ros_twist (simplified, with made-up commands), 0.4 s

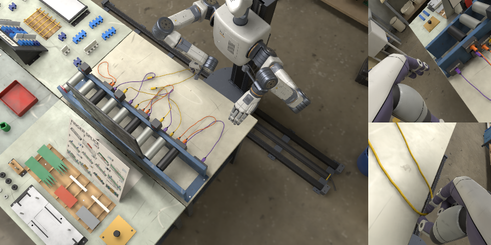R 313 -63 12, -5 0 -100, 15 -99 -1, 2, tips 21 37 122, 15 64 125, 7 44 74, -10 41 66, -21 39 59. L 449 400 417, 0 0 -100, -100 0 0, 96, tips 15 12 123, 21 -106 124, 4 -106 125, -13 -107 122, -28 -104 102. Base. Camera 1033 758 1880, -22 -31 -93, -76 65 -3

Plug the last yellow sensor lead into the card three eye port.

right_twist: {linear: {x: 0.000, y: 0.001, z: -0.001}, angular: {x: 0.00, y: 0.00, z: 0.00}}
right_gripper: {position: 0.024}
right_thumb: {thumb_x: -0.015, thumb_y: -0.015, thumb_z: -0.001}
right_index: {index_x: 0.002, index_y: 0.002, index_z: 0.003}
right_middle: {middle_x: 0.000, middle_y: 0.000, middle_z: 0.000}
right_ring: {ring_x: 0.000, ring_y: 0.000, ring_z: 0.000}
right_little: {little_x: 0.000, little_y: 0.000, little_z: 0.000}
left_twist: {linear: {x: 0.000, y: 0.000, z: 0.000}, angular: {x: 0.00, y: 0.00, z: 0.00}}
left_gripper: {position: 0.096}
left_thumb: {thumb_x: 0.000, thumb_y: 0.000, thumb_z: 0.000}
left_index: {index_x: 0.000, index_y: 0.000, index_z: 0.000}
left_middle: {middle_x: 0.000, middle_y: 0.000, middle_z: 0.000}
left_ring: {ring_x: 0.000, ring_y: 0.000, ring_z: 0.000}
left_little: {little_x: 0.000, little_y: 0.000, little_z: 0.000}
cmd_vel: {linear: {x: 0.000, y: 0.000}, angular: {z: 0.000}}
